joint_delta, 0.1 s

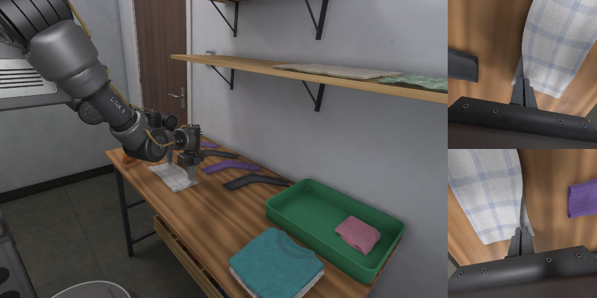R joints 29 -5 -17 54 -33 -82 -35, 549 -101 29, 0 0 -100, 99 -10 0, 2. L joints 31 -11 -15 48 12 -81 -90, 573 98 28, 0 0 -100, -99 10 0, 2. Torso joints 934. Base. Camera -40 -805 585, 68 60 -41, 68 -73 5

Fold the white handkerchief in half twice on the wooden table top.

R498501499504500501501498 L498501498505501500500498 B500500500
